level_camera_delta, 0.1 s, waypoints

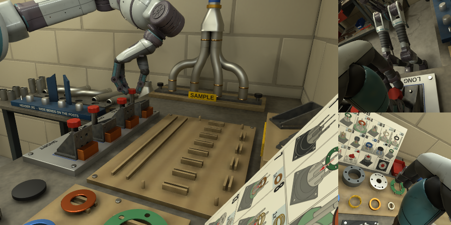R -342 -27 210, 0 100 0, 70 0 -71, 119, tips 21 -14 152, 30 130 154, 6 130 155. L -123 200 812, 0 100 -2, 100 0 4, 19, tips 22 -36 153, 34 -74 155, 9 -77 154. Base. Camera 295, 1 33 94, 100 -2 0

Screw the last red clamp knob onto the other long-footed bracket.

R500500500500500500500 L501500500502581499485t503476492i497512496m499510495 B500500500
